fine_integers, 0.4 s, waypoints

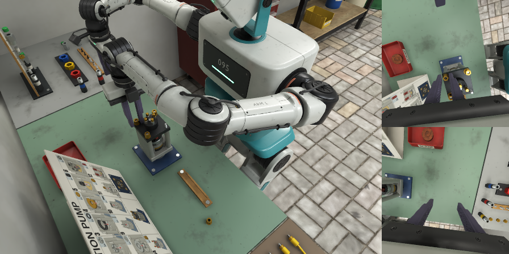R 377 -361 192, 0 0 -100, 4 -100 0, 77. L 404 -118 183, 0 0 -100, -100 6 0, 23. Base. Camera 574 458 815, -36 -54 -76, -82 57 -1
37701,-36083,19227,-31401,-638,-19,7707,40388,-11836,18278,-21540,22854,-72,2305,0,0,0

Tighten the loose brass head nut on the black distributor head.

37715,-36078,19235,-31401,-641,-9,7707,40393,-11807,18272,-29562,10587,-5,2305,-10,-1,1
